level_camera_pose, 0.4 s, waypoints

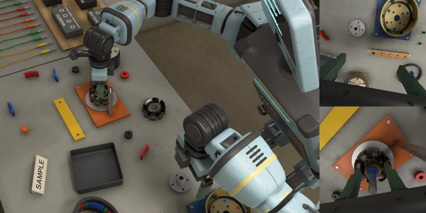R -117 955 868, 0 100 0, -6 0 100, 49. L 147 811 466, -1 100 0, 41 1 -91, 110. Base. Camera 1029, 7 76 64, 100 -9 0
R471739467500600500494500600049 L537703367499600500541501409110 B500500500

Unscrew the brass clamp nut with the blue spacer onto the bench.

R471739467500600501576500565049
